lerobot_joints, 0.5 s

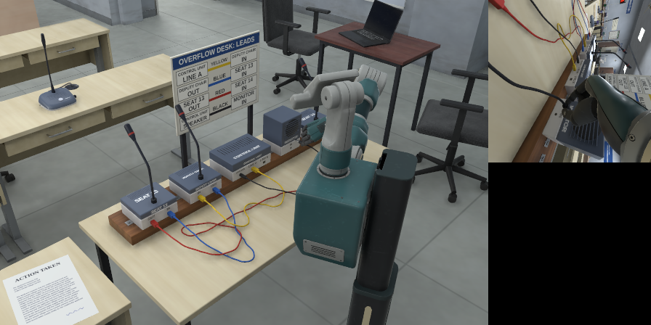R joints 3 111 -75 70 38 65 -8, 299 -668 116, 62 -27 -73, 39 92 -1, 2, tips 15 34 124, 16 57 125, 7 45 62, -10 43 56, -22 42 51. Torso joints 649. Base. Camera -131 993 1128, 32 -77 -55, -92 -39 0
{"j1.pos": 2.7, "j2.pos": 110.6, "j3.pos": -75.2, "j4.pos": 70.2, "j5.pos": 38.2, "j6.pos": 65.3, "j7.pos": -8.1, "grip.pos": 3, "thumb_x.pos": 15.4, "thumb_y.pos": 33.7, "thumb_z.pos": 124.0, "index_x.pos": 15.9, "index_y.pos": 57.5, "index_z.pos": 125.4, "middle_x.pos": 6.8, "middle_y.pos": 44.7, "middle_z.pos": 62.5, "ring_x.pos": -10.1, "ring_y.pos": 43.4, "ring_z.pos": 55.6, "little_x.pos": -21.9, "little_y.pos": 41.9, "little_z.pos": 51.1, "t1.pos": 649.0, "forward.pos": 0.0, "left.pos": 0.0, "turn_left.pos": 0.0}

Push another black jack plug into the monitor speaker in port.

{"j1.pos": 3.0, "j2.pos": 110.0, "j3.pos": -75.5, "j4.pos": 70.4, "j5.pos": 38.9, "j6.pos": 64.1, "j7.pos": -8.5, "grip.pos": 0, "thumb_x.pos": 16.4, "thumb_y.pos": 43.0, "thumb_z.pos": 121.1, "index_x.pos": 17.2, "index_y.pos": 47.9, "index_z.pos": 122.4, "middle_x.pos": 6.7, "middle_y.pos": 44.5, "middle_z.pos": 62.7, "ring_x.pos": -10.4, "ring_y.pos": 43.0, "ring_z.pos": 55.6, "little_x.pos": -21.5, "little_y.pos": 41.8, "little_z.pos": 51.1, "t1.pos": 648.9, "forward.pos": 0.0, "left.pos": 0.1, "turn_left.pos": 0.0}
